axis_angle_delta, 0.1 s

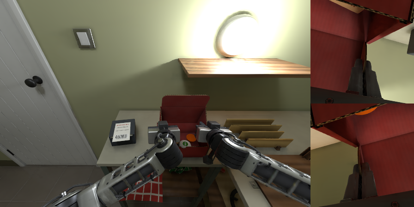R 483 -238 932, 91 -11 -40, 13 99 2, 2. L 495 -51 931, 91 0 -40, 0 100 -2, 2. Base. Camera 128 -5 1296, 83 -5 -56, -6 -100 0

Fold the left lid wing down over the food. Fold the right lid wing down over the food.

right position: -0.7 0.0 -1.1; rotation: -0.09 -1.00 -0.03 7.5; gripper: 0.0
left position: -0.6 0.0 -1.0; rotation: -0.06 -1.00 0.00 7.5; gripper: 0.0
base: 0.0 0.0 0.0
